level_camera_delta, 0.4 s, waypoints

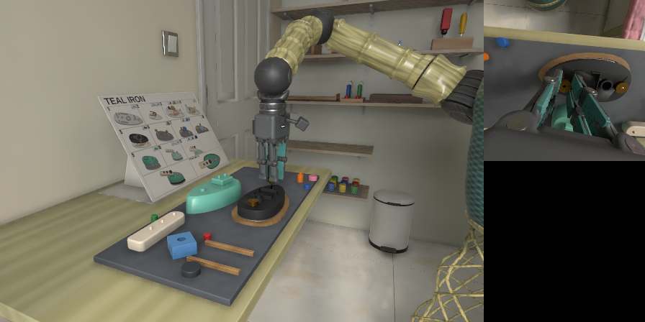R 74 219 725, 1 100 0, -60 1 -80, 19. Camera 306, 0 25 97, 100 0 0

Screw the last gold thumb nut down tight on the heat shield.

R500508499500500500494
